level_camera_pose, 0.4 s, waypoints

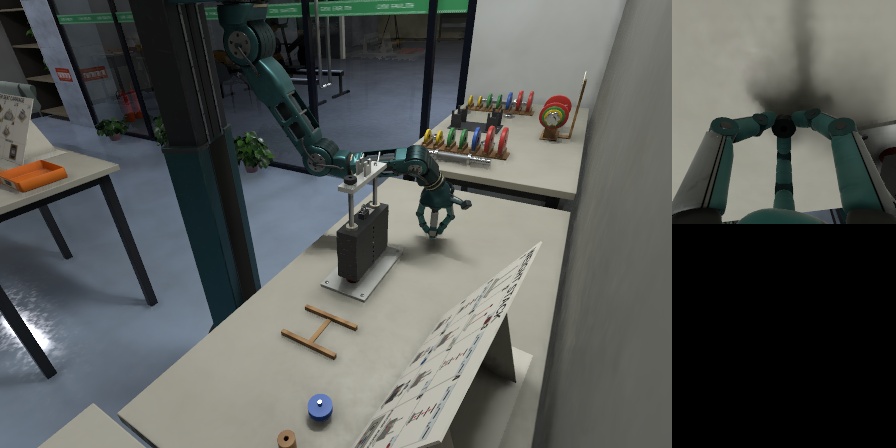R 264 599 943, 0 100 0, -97 0 -24, 22, tips 0 -19 152, 17 10 151, -16 10 152. Base. Camera 636, -2 51 86, 100 4 0
R566650486500600500403500476022t500500500i500500500m500500500 B500500500

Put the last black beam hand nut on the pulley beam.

R566640486500600500403500476007t500522488i476486484m525485483
